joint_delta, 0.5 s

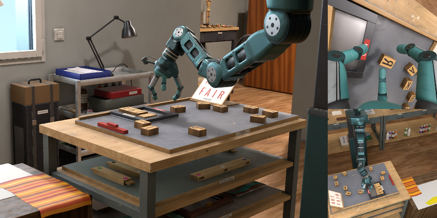R joints 16 52 69 31 -103 91, 673 -140 950, 28 -25 -93, -24 -95 19, 69, tips 0 -43 152, 37 21 152, -37 21 152. Torso joints 620. Base. Camera -729 1382 1347, 66 -72 -22, -73 -68 3

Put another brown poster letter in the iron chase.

R559560356551427235501t500500500i500500500m500500500 B500500500
